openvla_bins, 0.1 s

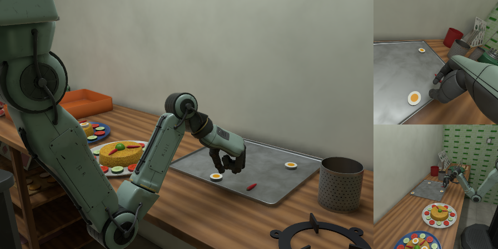R 124 131 1093, 6 82 57, 99 2 -13, 8, tips 19 37 149, 21 75 150, 8 53 89, -13 48 79. Base. Camera 547, -4 -94 -33

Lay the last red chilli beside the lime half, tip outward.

136 130 125 131 141 132 16 128 128 128 128 128 128 128 128 128 128 128 128 128 128 128
